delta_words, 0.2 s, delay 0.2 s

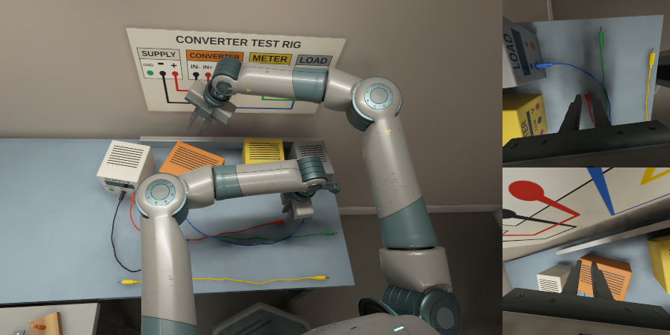R -95 763 588, -36 93 10, 86 37 -34, 23. L 203 873 358, 0 100 0, 16 0 -99, 23. Base. Camera 931, 9 85 51, 99 -10 0

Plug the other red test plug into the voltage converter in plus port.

R right 0 tipaway 0 L left 10 down 12 near 2 ccw 1 B500500500
